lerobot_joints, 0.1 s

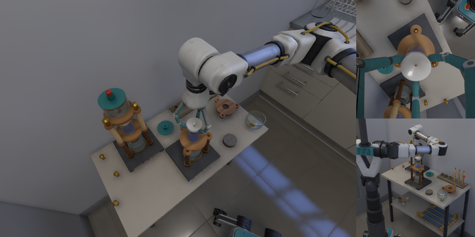R joints 76 63 -72 122 87 -99 -32, 496 -293 288, 0 0 -100, 1 100 0, 53, tips 0 -32 199, 29 17 199, -29 17 199. Torso joints 422. Base. Camera 395 33 835, 26 -50 -83, -92 -40 -4
{"j1.pos": 76.5, "j2.pos": 62.8, "j3.pos": -71.7, "j4.pos": 121.7, "j5.pos": 87.3, "j6.pos": -98.7, "j7.pos": -32.0, "grip.pos": 30, "thumb_x.pos": 0.0, "thumb_y.pos": -31.7, "thumb_z.pos": 198.7, "index_x.pos": 28.6, "index_y.pos": 17.3, "index_z.pos": 199.1, "middle_x.pos": -28.6, "middle_y.pos": 16.9, "middle_z.pos": 199.0, "t1.pos": 422.3, "forward.pos": 0.0, "left.pos": 0.0, "turn_left.pos": 0.0}

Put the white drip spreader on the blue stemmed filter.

{"j1.pos": 75.8, "j2.pos": 63.0, "j3.pos": -71.8, "j4.pos": 121.5, "j5.pos": 87.1, "j6.pos": -97.8, "j7.pos": -32.9, "grip.pos": 22, "thumb_x.pos": 0.0, "thumb_y.pos": -18.3, "thumb_z.pos": 195.6, "index_x.pos": 11.6, "index_y.pos": 6.4, "index_z.pos": 194.4, "middle_x.pos": -12.4, "middle_y.pos": 5.4, "middle_z.pos": 194.1, "t1.pos": 422.3, "forward.pos": 0.0, "left.pos": 0.0, "turn_left.pos": 0.0}
